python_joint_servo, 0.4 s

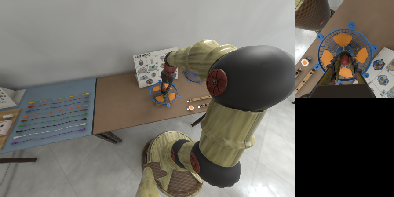R joints 3 -6 29 106 0 52 -140, 483 -23 158, 0 0 -100, 68 73 0, 30. Torso joints 115. Base. Camera 42 181 791, 51 -8 -86, -15 -99 0
arm.servo_j([0.053, -0.111, 0.504, 1.841, 0.002, 0.904, -2.443])
arm.gripper.move(0.030)
torso.move(0.115)
base.move(0.000, 0.000, 0.000)

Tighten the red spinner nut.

arm.servo_j([0.054, -0.111, 0.503, 1.841, 0.002, 0.906, -2.260])
arm.gripper.move(0.000)
